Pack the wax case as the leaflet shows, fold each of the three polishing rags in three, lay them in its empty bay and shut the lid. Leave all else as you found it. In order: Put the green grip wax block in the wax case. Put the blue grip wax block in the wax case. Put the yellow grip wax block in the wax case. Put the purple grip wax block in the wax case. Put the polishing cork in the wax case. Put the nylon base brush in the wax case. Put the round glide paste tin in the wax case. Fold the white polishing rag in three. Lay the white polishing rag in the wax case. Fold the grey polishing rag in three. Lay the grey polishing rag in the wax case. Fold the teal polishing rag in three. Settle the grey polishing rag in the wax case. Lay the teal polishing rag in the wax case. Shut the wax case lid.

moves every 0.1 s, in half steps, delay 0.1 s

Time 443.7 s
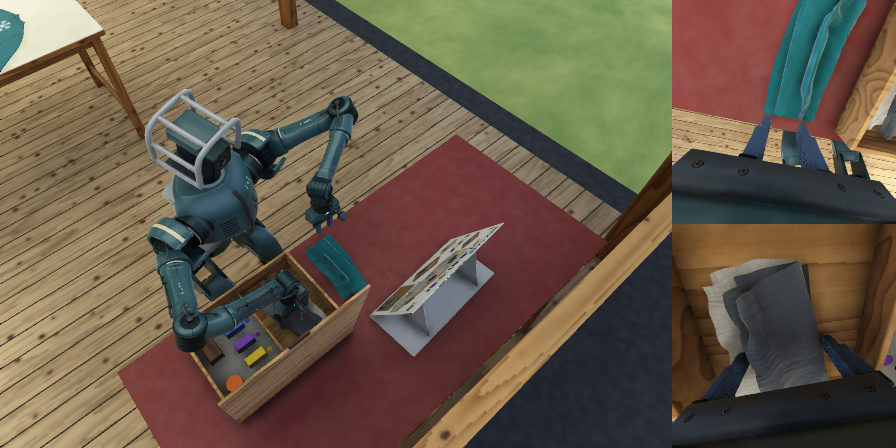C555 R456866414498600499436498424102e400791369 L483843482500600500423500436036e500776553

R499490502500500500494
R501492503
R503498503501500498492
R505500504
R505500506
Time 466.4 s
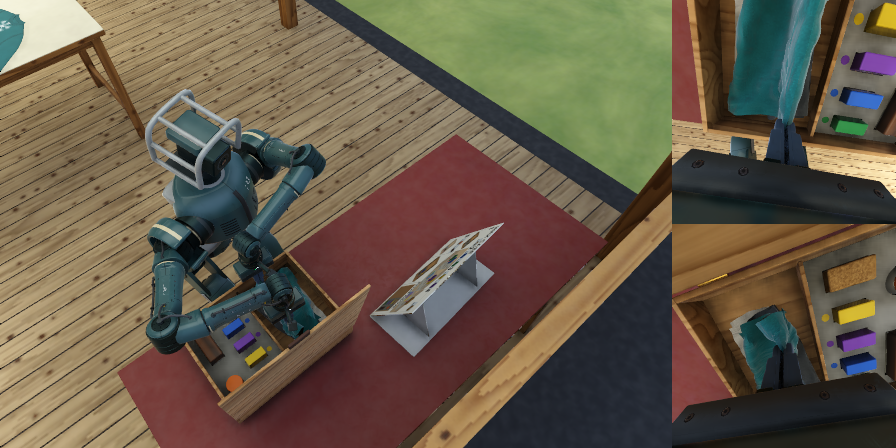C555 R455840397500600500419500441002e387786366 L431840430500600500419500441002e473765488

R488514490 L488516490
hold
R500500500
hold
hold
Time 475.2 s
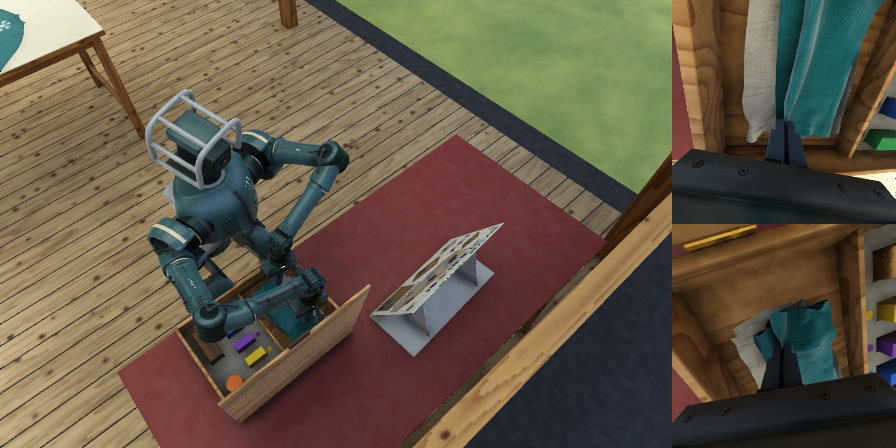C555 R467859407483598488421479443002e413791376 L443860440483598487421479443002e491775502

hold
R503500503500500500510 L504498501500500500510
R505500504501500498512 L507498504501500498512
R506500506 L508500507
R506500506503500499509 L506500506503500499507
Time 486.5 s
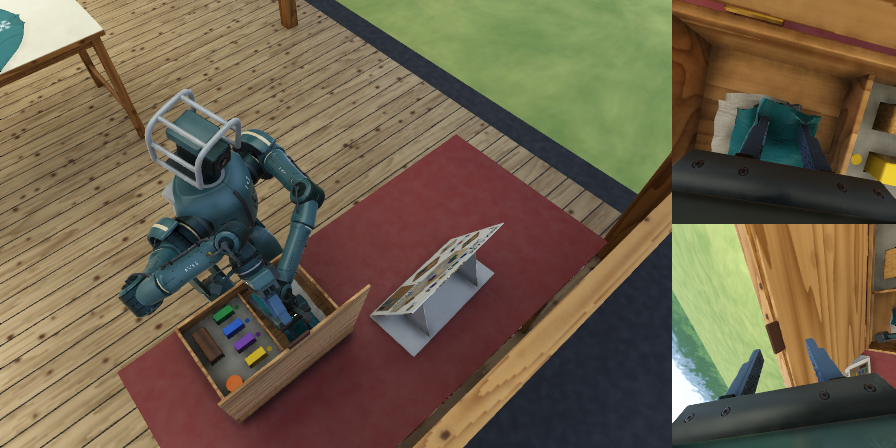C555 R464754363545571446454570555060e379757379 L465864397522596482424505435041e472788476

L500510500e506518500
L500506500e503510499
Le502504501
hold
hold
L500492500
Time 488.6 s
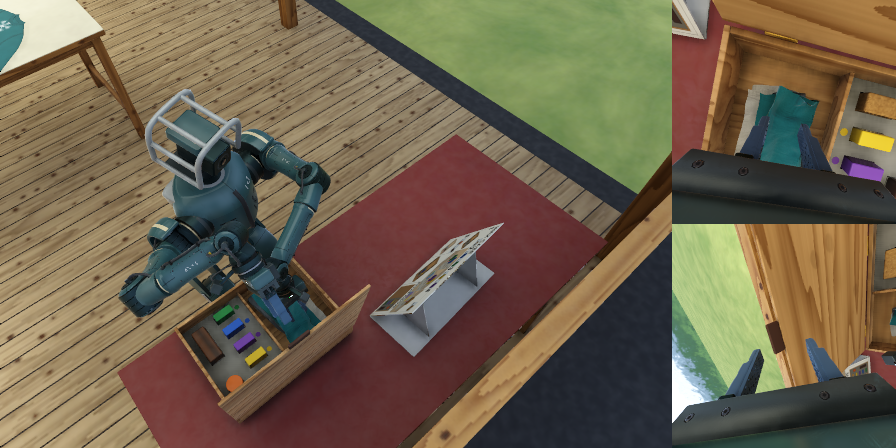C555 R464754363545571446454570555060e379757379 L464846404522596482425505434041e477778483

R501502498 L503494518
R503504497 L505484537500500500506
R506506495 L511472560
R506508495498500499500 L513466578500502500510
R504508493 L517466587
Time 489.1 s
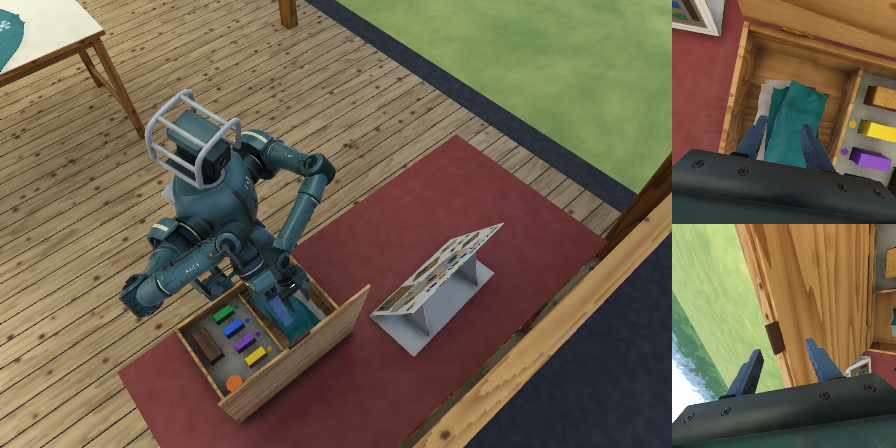C555 R465755362545571446454570555060e379758378 L466842413522596482425505435050e481774489

R504508493 L516468589502500501500
R505510491 L518474590505500504500
R506510494 L521482593508500507505
R506510494 L523488593508500509500
R506508494 L523488593508500509503
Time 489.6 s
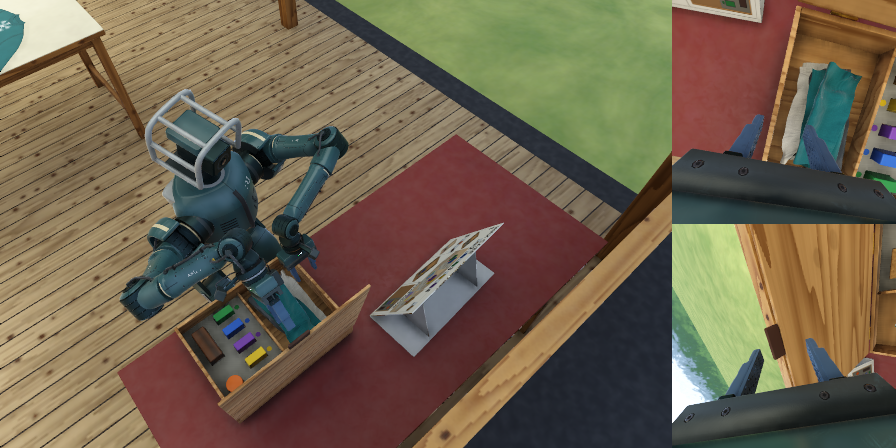C555 R466757360545571446455571554060e379759377 L470835437519597484424504435056e491767509

R504508493 L523488593510500509500
R504508493 L523488593510500509503
R504510493 L523490593508500509500e513502592
R506510494 L521490593508500509503
R506508494 L523488593508500509500
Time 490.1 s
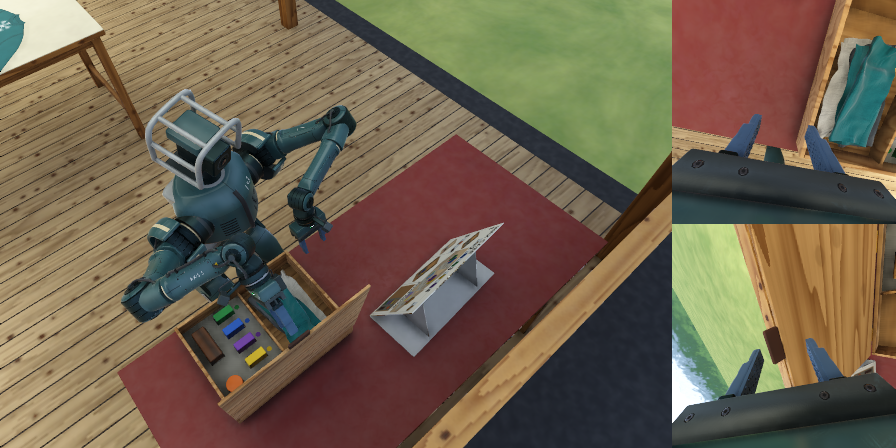C555 R468760358545571446455571554060e380760377 L476832461511599490423502436065e498768533

R507508492 L524488591508500509503
R504508493 L523488593508500509500
R504510493 L522490591510500509500
R504508493 L519490579508500507500
R504506493 L516492568506500506500
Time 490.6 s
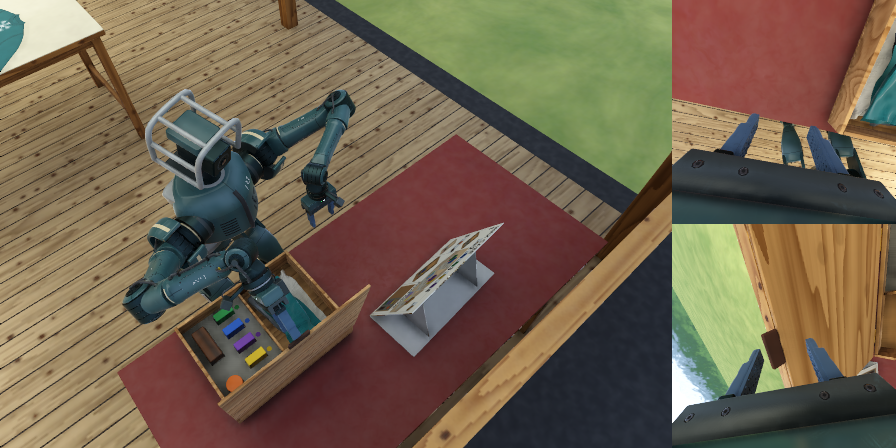C555 R469762356545571446455571554060e380761376 L482829485503600497423500436068e498773558

R501504496 L514492550505500504500e486510546
R501504498 L508496534503500503503
L503498516
hold
hold
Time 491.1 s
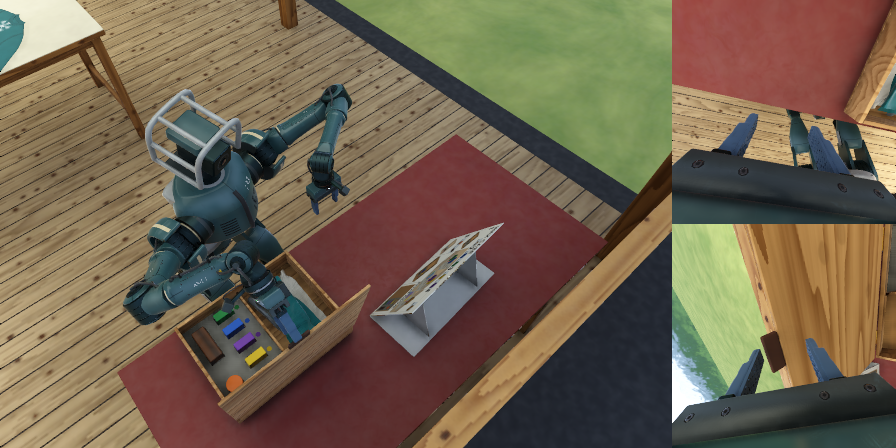C555 R470763356545571446455571554060e381762376 L484828495500600500423500436071e495777569

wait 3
R506502494499498497495
R510504488
R511506485500500500494
R511504487e505496504
hold
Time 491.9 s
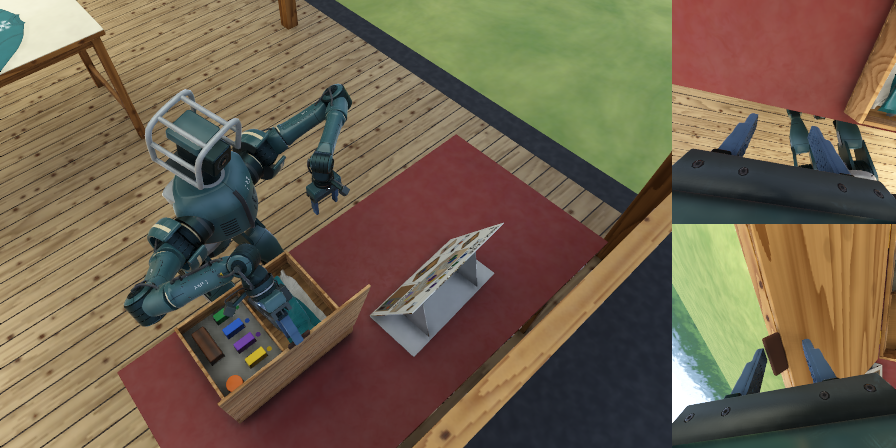C555 R472764353546570446455571554049e382762376 L484828495500600500423500436071e495777569

R499498502
R495498509
R493498510500500500497
R488496513
R484496516
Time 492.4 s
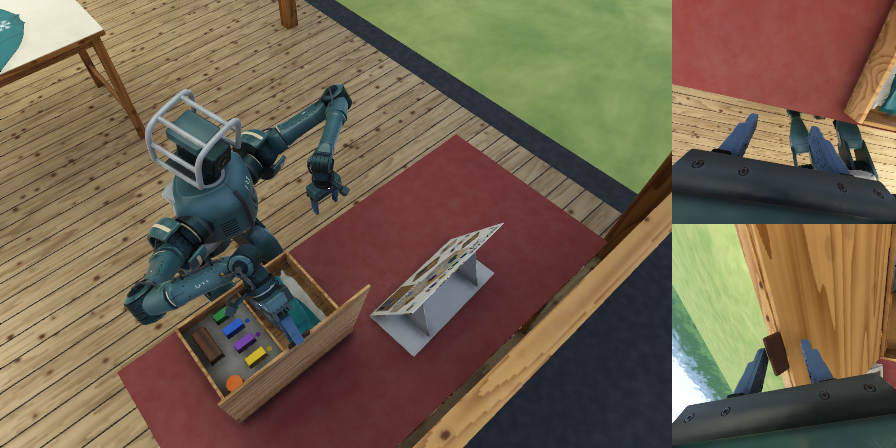C555 R471763354546570446455571554046e381762376 L484828495500600500423500436071e495777569

R483494522
R480494525500500500496
R479496527
R478498529500500500497
R476498530
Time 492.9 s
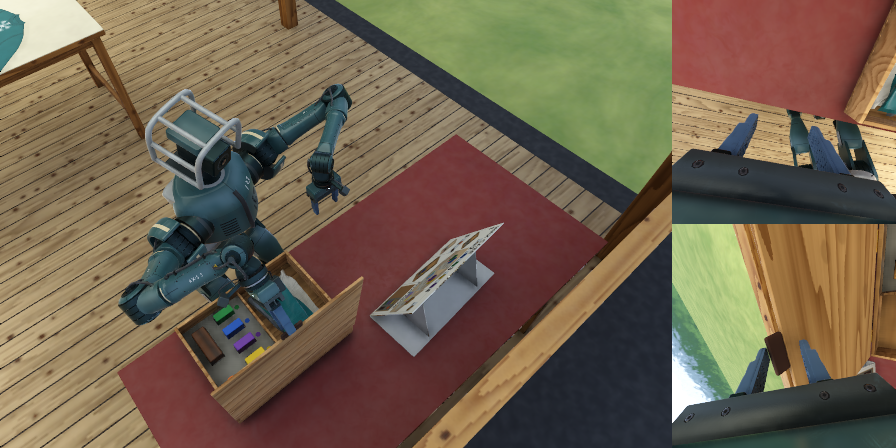C555 R467762359546570445455572553043e378761376 L484828495500600500423500436071e495777569

R473498531502500501500
R470498535
R470500535500500500496e479494502
R470502537500500500500e476494503
R469504538
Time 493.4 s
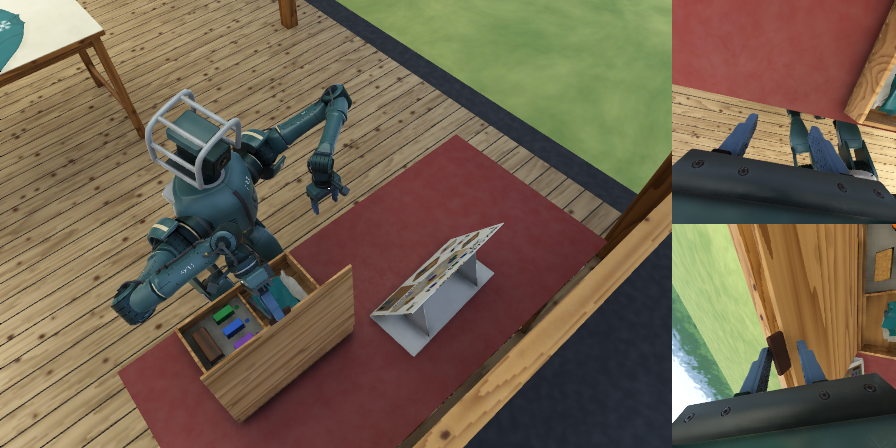C555 R459761368546570445455571553036e373761376 L484828495500600500423500436071e495777569

R469504538
R469506538500500500496
R467508540
R467508540
R468510540502500501500
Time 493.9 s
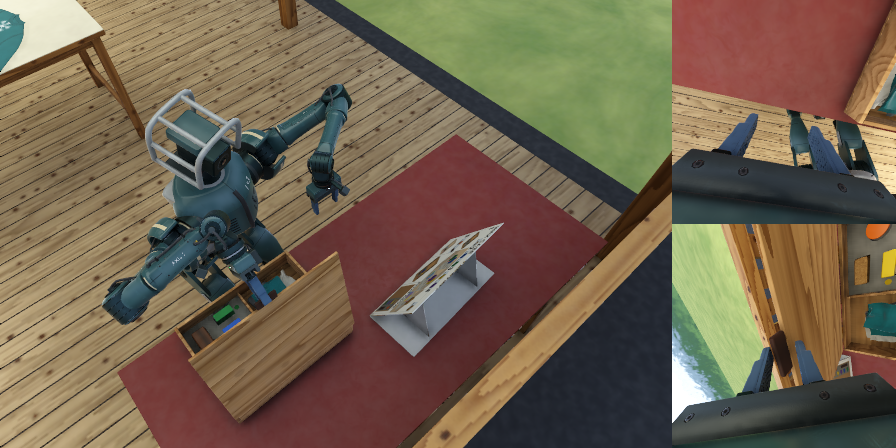C555 R451763378546570445455572553032e368761376 L484828495500600500423500436071e495777569

R469512538502500501496
R469514538e482496503
R470514537e482496505
R472516537e484498503
R473516533
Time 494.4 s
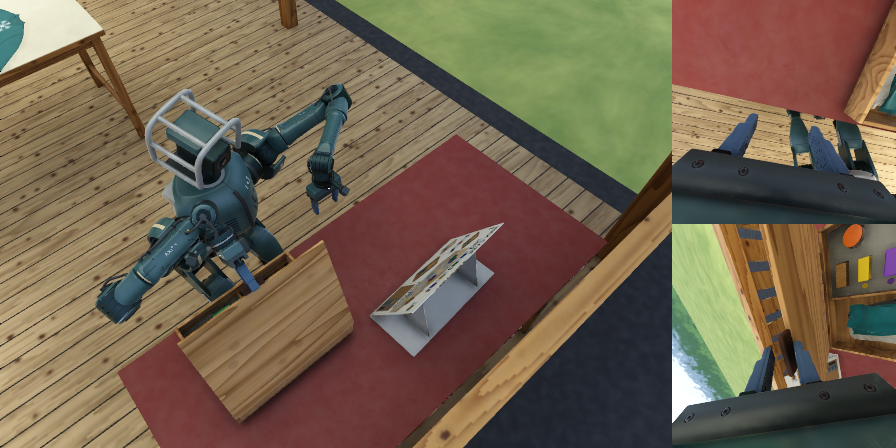C555 R442767389546570445455571554028e363761376 L484828495500600500423500436071e495777569

R473518531
R473518531500498500497
R476518528
R479518527502500501500
R481516526
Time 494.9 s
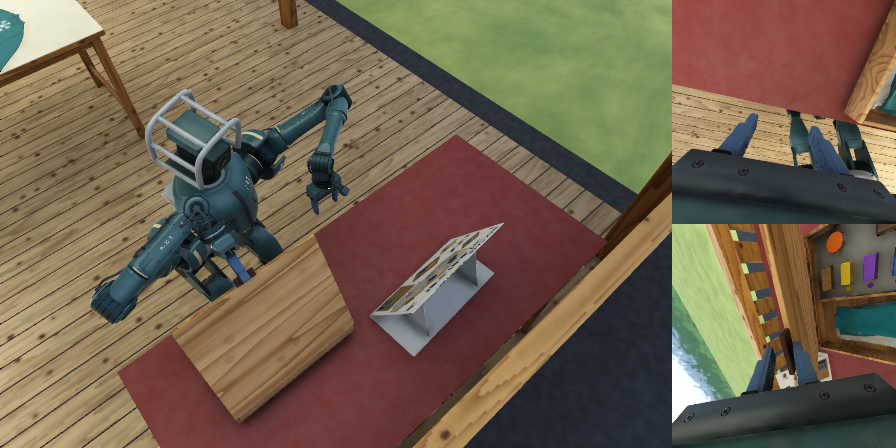C555 R435771397547570446455572553025e361761376 L484828495500600500423500436071e495777569

R483514522502500501500
R486514519
R486514517501500503500
R489512513
R493508510502500501500
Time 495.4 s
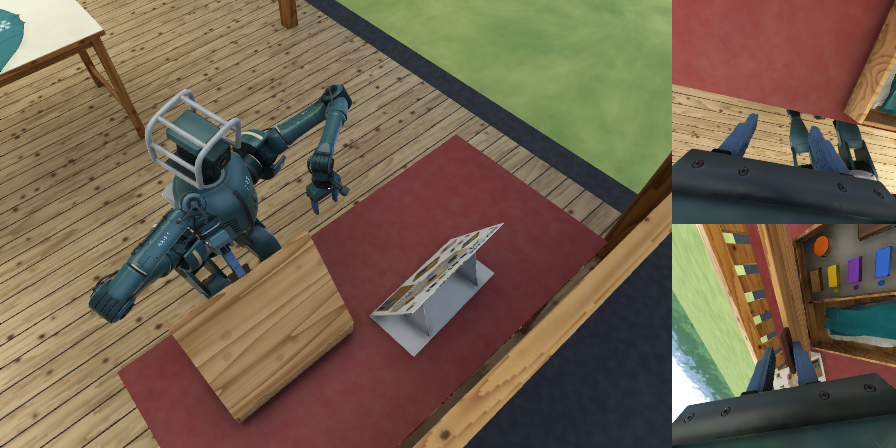C555 R431776402545571446454570554025e360760377 L484828495500600500423500436071e495777569

R494506506
R496504505
hold
hold
hold
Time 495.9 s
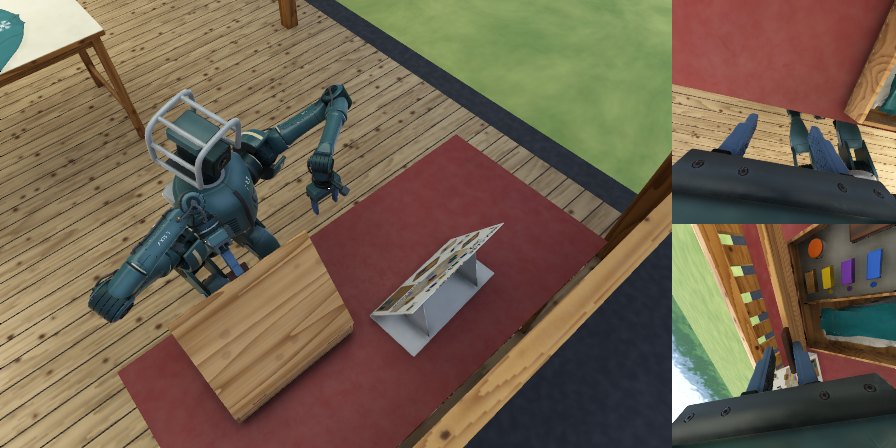C555 R429777404545572447454570555025e360760377 L484828495500600500423500436071e495777569

R503504497501500503500
R506508494
R507512492e498502499
R507512492
R504508493
hold
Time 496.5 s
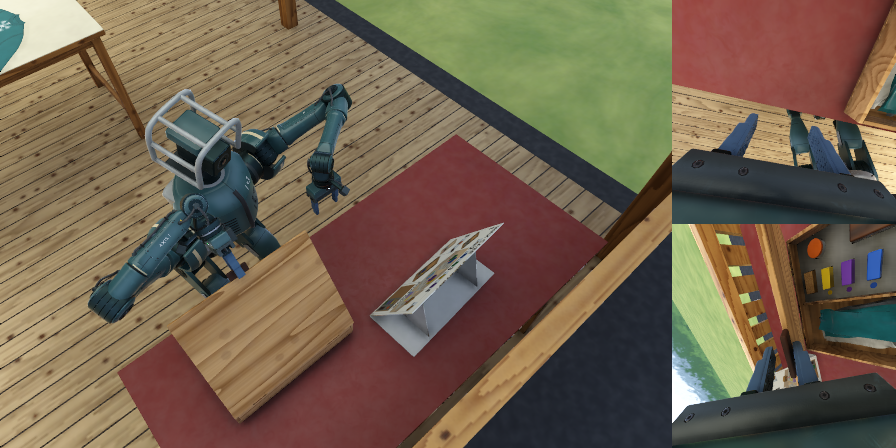C555 R431779402545572447453569555025e360761376 L484828495500600500423500436071e495777569

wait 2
R503500499
R505500497 B499500499
R509500497 B497501497
R512500495500498500500 B496501495
R516500497 B495502494
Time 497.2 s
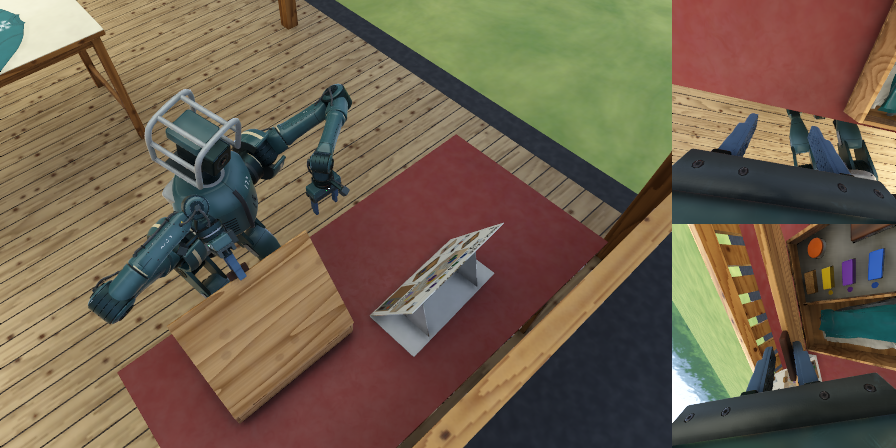C555 R431779402544573447454569556025e359761377 L484828495500600500423500436071e495777569

R519500493500498500500 B494502493
R523500493498496499500 B492503491
R528500492498496499500 B491503490
R530500491500496500500 B490503488
R532500491500494500500 B489503487
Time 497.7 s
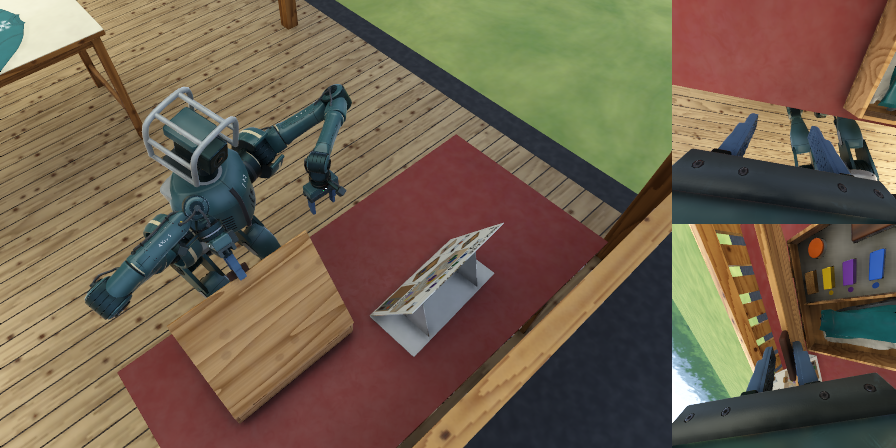C555 R431779402544572447453569555025e356761380 L481828495500600500421500439071e494777569

R535500488500494500500 B488504486
R537500489500494500500 B487504485
R542500488500494500500e516496501 B486505484
R542500486498494499500 B485505483
R544498487498494499500 B485505483
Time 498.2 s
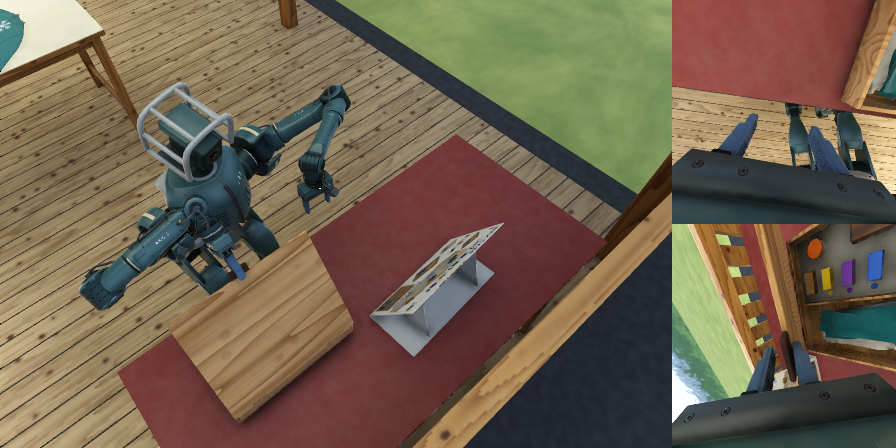C555 R431779402544573448453568556025e351761386 L477828495500600500418500443071e494777568

R546498487499492497500 B484505482
R547500485501492498500 B484505481
R547500485500492500500 B484505481
R548500486500492500500 B484505481
R549500484498494499500 B483506481
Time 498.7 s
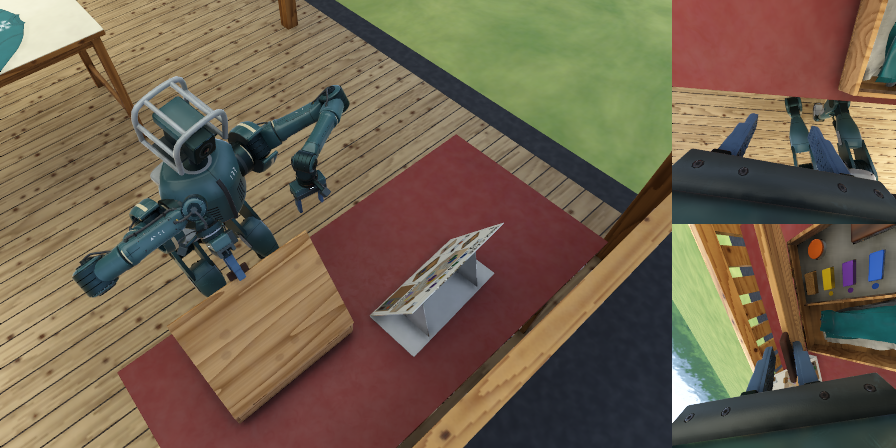C555 R431779402544573448453569556025e343761397 L470828496500600500414500449071e492777568

R548500486498494499500 B483506481
R548500486500492500500e527494502 B483505481
R548500486500492500500 B484505481
R547500485500492500500 B484505481
R544500487499492497500 L502500501 B485505482
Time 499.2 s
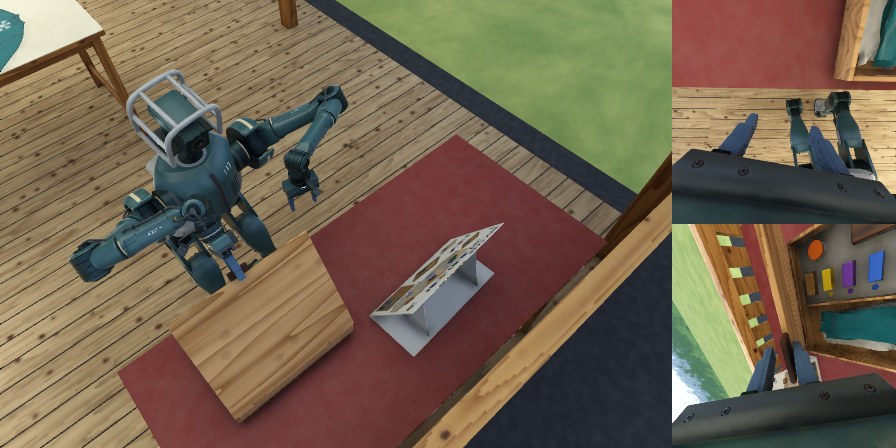C555 R431779402544573447453569556025e340760405 L465828497500600500411500454071e491776567

R543500488499494497500 B485505483
R540500487500494500500 B486505484
R539500489500494500500 B487504485
R537500489500494500500 B488504485
R535500490500494500500 B488504486
